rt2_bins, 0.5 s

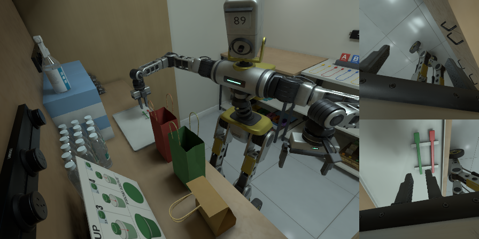R 359 -479 993, 0 1 -100, -100 6 0, 25. L 291 395 1072, 0 0 -100, 50 -87 0, 110. Base. Camera 818 458 1574, -50 -65 -57, -74 66 -9

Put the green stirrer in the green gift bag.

0 124 117 120 128 128 110 197 128 128 128 128 128 128 0 128 128 128
